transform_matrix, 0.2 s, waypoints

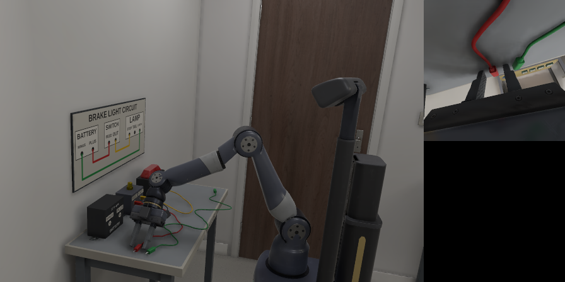R 539 289 866, 4 68 -73, -100 7 2, 36. Base. Camera 100 1249 1461, 22 -95 -22, -97 -24 7
matrix: -0.062 -0.997 0.037 0.539 -0.730 0.070 0.680 0.289 -0.681 0.015 -0.732 0.866; gripper: 0.036
base: 0.000 0.000 0.000

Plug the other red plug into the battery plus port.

matrix: -0.063 -0.997 0.036 0.540 -0.730 0.071 0.679 0.289 -0.680 0.016 -0.733 0.866; gripper: 0.000
